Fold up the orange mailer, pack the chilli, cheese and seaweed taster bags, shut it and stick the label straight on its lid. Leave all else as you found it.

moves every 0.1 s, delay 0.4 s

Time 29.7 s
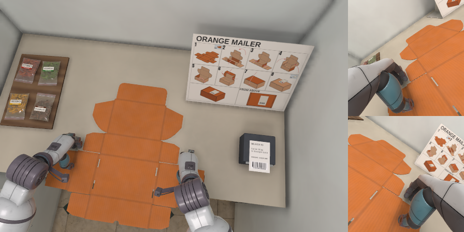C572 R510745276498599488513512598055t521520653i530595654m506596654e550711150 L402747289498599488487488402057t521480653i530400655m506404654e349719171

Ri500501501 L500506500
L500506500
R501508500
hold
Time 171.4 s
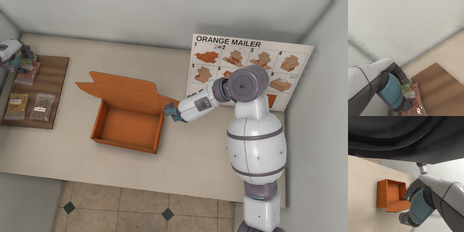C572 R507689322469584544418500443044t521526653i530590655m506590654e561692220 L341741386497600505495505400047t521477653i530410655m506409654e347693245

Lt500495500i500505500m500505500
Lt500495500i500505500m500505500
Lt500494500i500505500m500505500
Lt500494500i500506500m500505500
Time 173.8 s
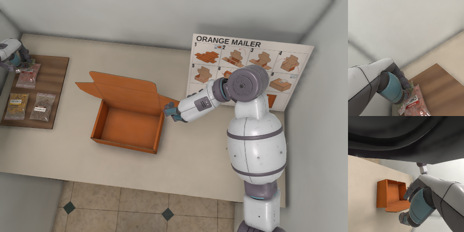C572 R507689322469584544418500443044t521526653i530590655m506590654e561692220 L341738387497600505496505400003t520456653i530434655m506431654e348692245

L504481496e494494500
hold
hold
hold
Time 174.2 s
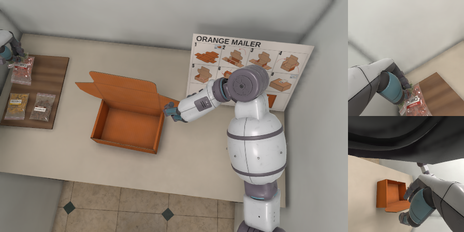C572 R507688322469584545418500443044t521526653i530590655m506590654e561691220 L345719383497600506496506400002t520456653i530434655m506432654e343692244

hold
hold
L500499499
hold
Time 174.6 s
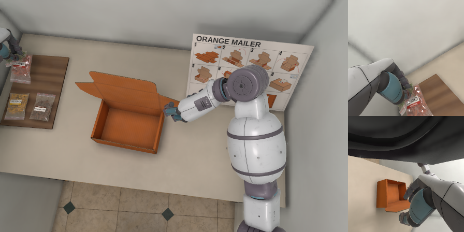C572 R507689322469584544418500443044t521526653i530590655m506590654e561692220 L345717382497600505496505400002t520456653i530434655m506432654e342690244

L500500500
hold
hold
hold
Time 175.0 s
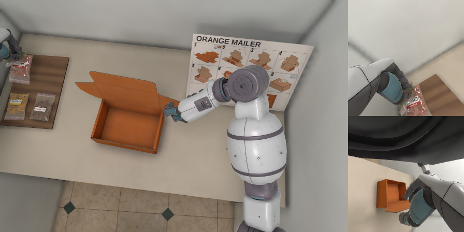C572 R507689322469584544418500443044t521526653i530590655m506590654e561692220 L345716382497600505496505400002t520456653i530434655m506432654e342690244

hold
hold
hold
hold
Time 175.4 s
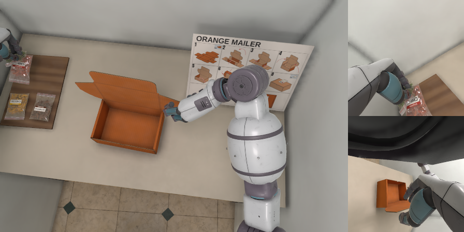C572 R507689322469584544418500443044t521526653i530590655m506590654e561692220 L345716382497600505496505400002t520456653i530434655m506432654e342690244

hold
hold
hold
hold
hold
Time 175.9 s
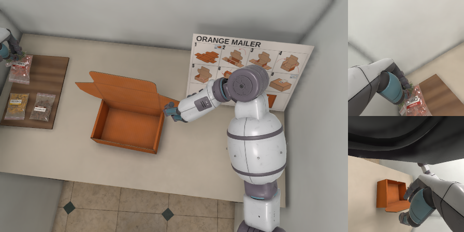C572 R507689322469584544418500443044t521526653i530590655m506590654e561692220 L345716382497600505496505400002t520456653i530434655m506432654e342690244

hold
hold
hold
hold
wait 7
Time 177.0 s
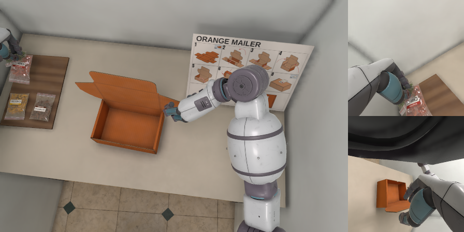C572 R507689322469584544418500443044t521526653i530590655m506590654e561692220 L345716382497600505496505400002t520455653i530434655m506432654e342690244

hold
hold
hold
hold
hold
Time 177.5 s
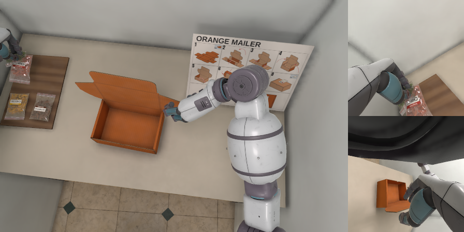C572 R507689322469584544418500443044t521526653i530590655m506590654e561692220 L345716382497600505496505400002t520455653i530434655m506432654e342690244

hold
hold
hold
hold
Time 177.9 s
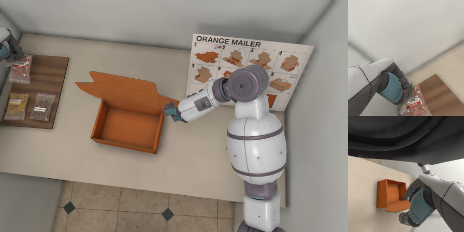C572 R507689322469584544418500443044t521526653i530590655m506590654e561692220 L345716382497600505496505400002t520455653i530434655m506432654e342690244

hold
hold
hold
hold
L511485494500498501500
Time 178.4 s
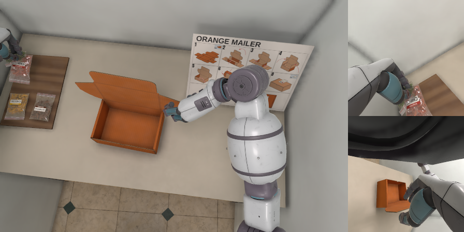C572 R507689322469584544418500443044t521526653i530590655m506590654e561692220 L345716382497600505496505400002t520455653i530434655m506432654e342690244

L523471488500496501500
L531468485501496501500
L534474483500496502500
L537483482500496502500
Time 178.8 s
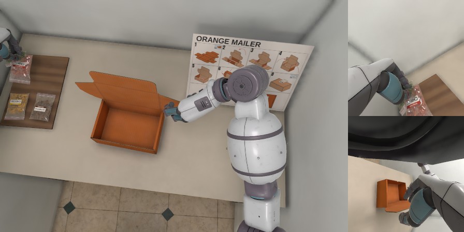C572 R507689322469584544418500443044t521526653i530590655m506590654e561692220 L345716382497600505496505400002t520455653i530434655m506432654e342690244

L539490482500496501500i500509497
L540496481499497501500
L540497480499498501500
L537497475500498501500
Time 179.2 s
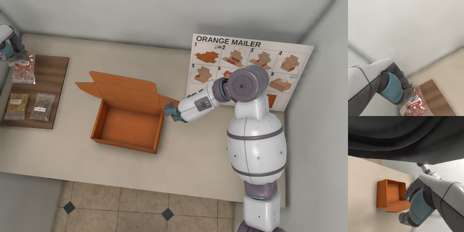C572 R507689322469584544418500443044t521526653i530590655m506590654e561692220 L357704376494600506501506400002t520455653i530434655m506432654e342693243

L532497469500498501500
L523498463500498501500
L515499460e488515486
L508500457e483514483
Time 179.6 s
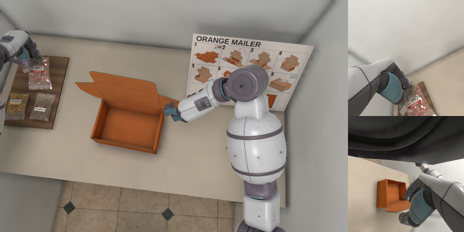C572 R507689322469584544418500443044t521526653i530590655m506590654e561692220 L374702368492600506506507400002t520455653i530434655m506432654e345698242

L505500456499500500500
L508500457500501500500
L514501459
L524501465500502499500
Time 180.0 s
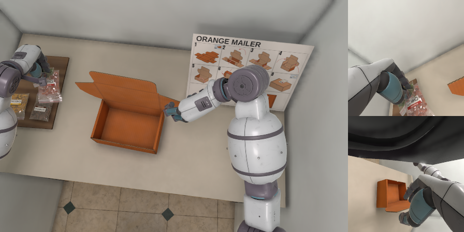C572 R507689322469584544418500443044t521526653i530590655m506590654e561692220 L385701353491599508509509401002t520455653i530434655m506432654e343706237

L533501472500504499500
L539501479500505499500
L542500485501505498500
L543501489501504498500
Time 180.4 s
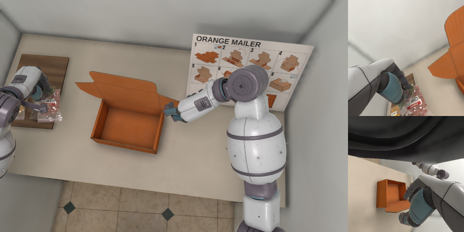C572 R507689322469584544418500443044t521526653i530590655m506590654e561692220 L390701334491599509508510401002t520455653i530434655m506432654e338713229

L544502491501504499500e521504507
L544501493501505499500e521502508
L544500494501505498500
L544501494502505498500
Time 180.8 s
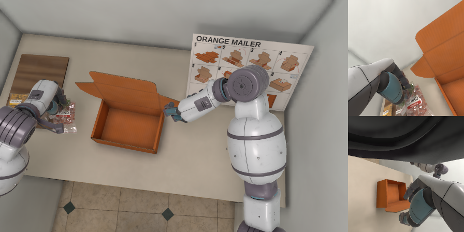C572 R507689322469584544418500443044t521526653i530590655m506590654e561692220 L406701324493599512502512401002t520455653i530434655m506432654e343717228

L544501495502505498500
L544501495502505498500
L544500495502505498500
L544501494502505498500
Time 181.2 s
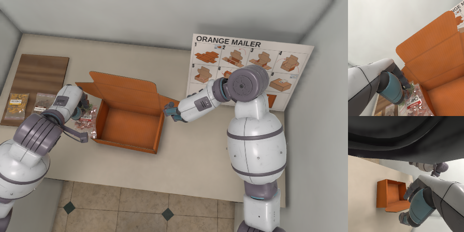C572 R507689322469584544418500443044t521526653i530590655m506590654e561692220 L425702321496599514495514401002t520455653i530434655m506432654e353719232

L544501494502505498500e524500505
L544501495502505498500e523499505
L541500495502504498500
L525501496501503499500
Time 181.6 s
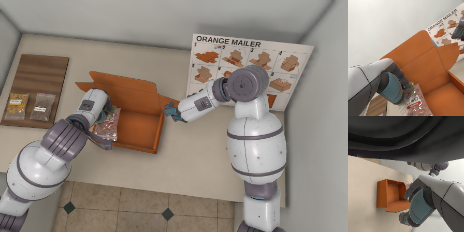C572 R507689322469584544418500443044t521526653i530590655m506590654e561692220 L445702319500598517488517402002t520455653i530434655m506432654e365721234

L508500499
hold
hold
hold
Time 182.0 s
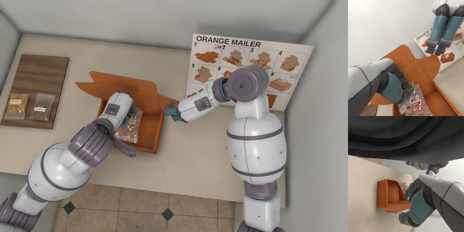C572 R507689322469584544418500443044t521526653i530590655m506590654e561691220 L464702317503598520482520404002t520455653i530434655m506432654e376721236

hold
L500501500
hold
hold
